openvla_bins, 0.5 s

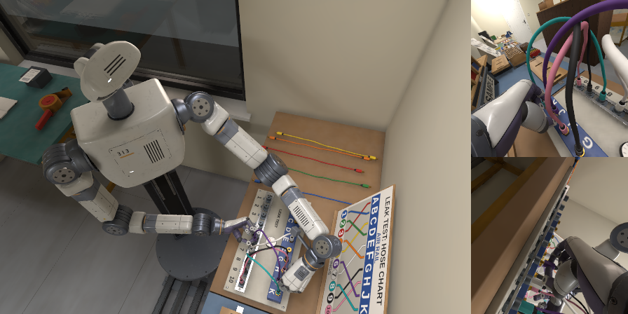R 84 319 1190, 75 63 -21, 65 -65 39, 1, tips 18 35 106, 19 57 107, 7 45 62, -11 43 55, -22 42 50. L 159 420 1070, -26 46 85, 60 -61 51, 10, tips 15 -29 124, 15 -64 126, 6 -44 74, -10 -40 66, -21 -39 59. Base. Camera 1203, -8 -58 -81

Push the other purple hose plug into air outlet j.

128 128 128 128 128 128 0 128 128 128 128 128 128 128 128 128 128 128 128 128 128 128 123 129 131 134 126 129 29 128 128 128 128 128 128 128 128 128 128 128 128 128 128 128 128 128 128
